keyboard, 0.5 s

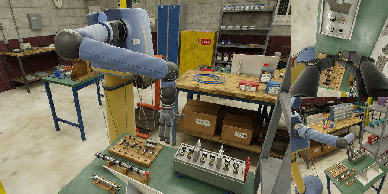R 99 592 805, 0 100 0, -34 0 -94, 0, tips 0 -11 176, 15 15 178, -15 7 177. Camera 763, -1 41 91, 100 2 0

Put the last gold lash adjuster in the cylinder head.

> d63 f10 s23 q1
